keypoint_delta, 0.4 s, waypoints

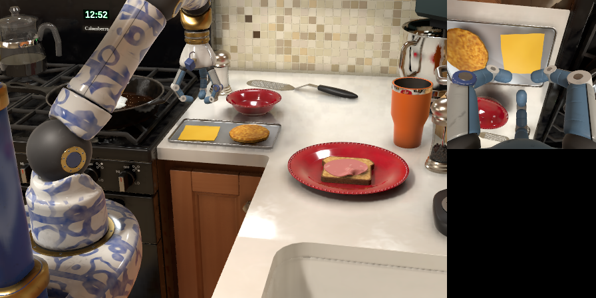R -75 542 1512, 0 100 -6, -77 4 64, 33, tips 0 -24 133, 21 12 133, -21 12 133. Base. Camera 1539, -1 41 91, 100 3 0

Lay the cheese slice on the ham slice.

R502524505502500498494499503t500500500i500500500m500500500 B500500500
